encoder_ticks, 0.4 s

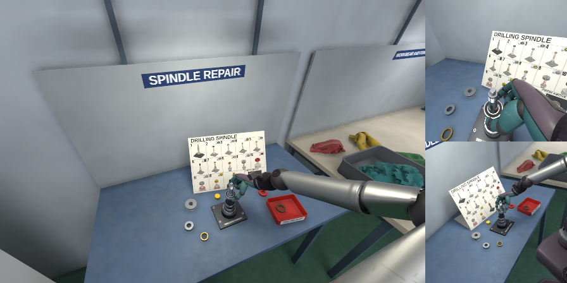R joints 56 51 65 111 3 21 -25, 502 118 151, -23 52 -82, 91 41 0, 27, tips 16 17 124, 15 73 125, 6 45 63, -10 43 56, -22 42 51. Torso joints 663. Base. Camera 29 160 765, 81 7 -58, 8 -100 0
2681,2625,2789,3315,2086,2291,1763,27,16,17,124,15,73,125,6,45,63,-10,43,56,-22,42,51,663,0,0,2048

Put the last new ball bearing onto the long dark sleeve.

2693,2621,2795,3304,2087,2313,1761,41,16,7,124,15,84,125,6,44,67,-10,41,58,-21,40,53,663,0,0,2048
